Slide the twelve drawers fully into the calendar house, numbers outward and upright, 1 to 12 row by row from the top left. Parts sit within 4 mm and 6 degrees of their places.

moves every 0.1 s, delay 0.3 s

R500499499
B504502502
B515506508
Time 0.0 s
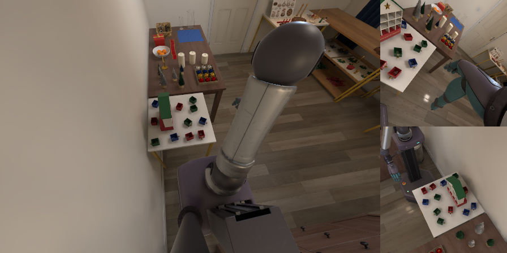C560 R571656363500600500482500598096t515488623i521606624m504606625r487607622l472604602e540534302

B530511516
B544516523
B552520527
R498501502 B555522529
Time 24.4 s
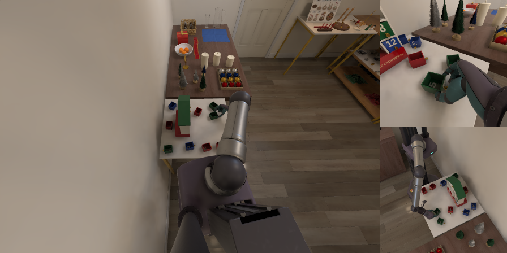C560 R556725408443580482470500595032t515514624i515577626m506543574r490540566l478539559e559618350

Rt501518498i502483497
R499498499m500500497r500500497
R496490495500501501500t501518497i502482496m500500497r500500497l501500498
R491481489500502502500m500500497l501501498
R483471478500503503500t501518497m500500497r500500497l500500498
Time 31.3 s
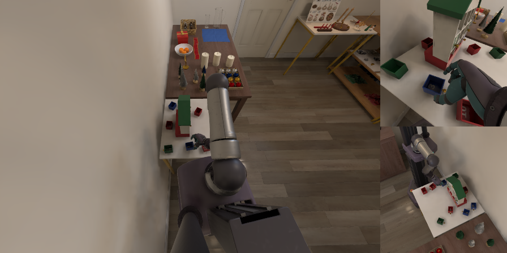C560 R504718337455589491480499598044t515506625i515587625m507543574r490540566l479539560e527596353

R501506499t500504500i500496500
R500512499
R500517499t500504500i500496500
R500517499t500503500i500495500
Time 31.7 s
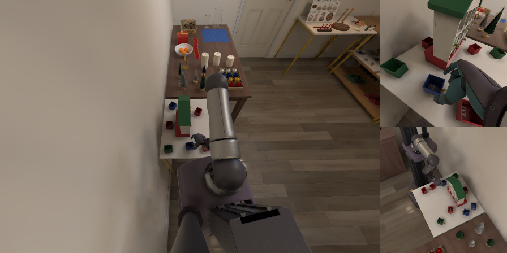C560 R504718337456589491479500598044t515506625i515587625m507543574r490540566l479539560e527596353

R501514499t500503500i500495500
R501509499t500503500i500495500
R501505500t500503500i500495500
Rt500504500i500495500
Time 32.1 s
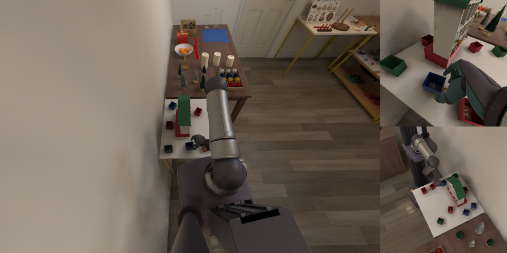C560 R504723337455589490479500598037t515511625i515581626m507543574r490540566l479539560e527601354

Rt500499500i500498500
Rt501506499i501494499
Rt501513499i502488498m500500497r500500497l500500497
R501498500t501518497i502483496
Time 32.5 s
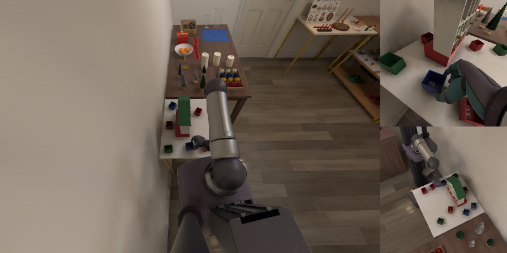C560 R504725337455589491479500598032t515513625i515576626m507543574r490540566l479539560e527603354

R505491504500501501500m500500497r500500497
R512482510t501519497i502482496m500500497r500500497l501501498
R521473521500502502500m500500497l501501498
R529467530499501503500m500500497r500500497l500501498
R533464541499502503500e520450486
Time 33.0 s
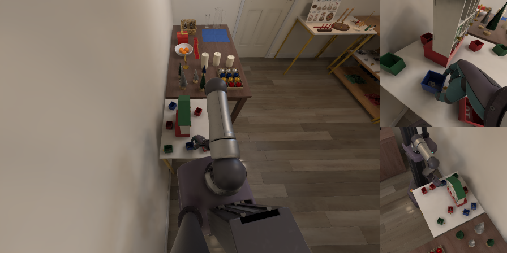C560 R505724338455589491479500598029t515515624i515574625m507543571r490540562l479539557e528603354

R535463548499501504500m500500497r500501497l500500498e518450484
R532463553499502504500
R529462556m500500497r500501498l500501498
R523462558499502503500
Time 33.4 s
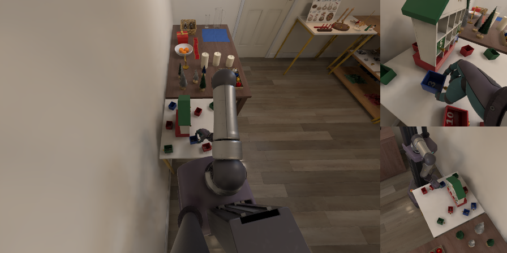C560 R513714348452587491481500598029t515515624i516574625m507543567r490540559l479541554e533590352

R517462560499502503500m500501498r499501499l500501498
R509463562499502504500
R502464563500502504500
R492466560500502503500m500501500r500501499
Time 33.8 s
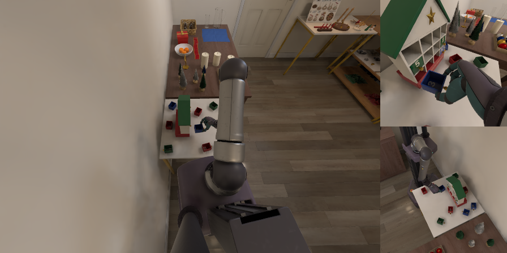C560 R522702366449585491483501599029t515515624i516574625m507543564r490541557l478541552e537575346

R483468555500502503500
R477475543500502503500
R475482531
R481490517500501502500
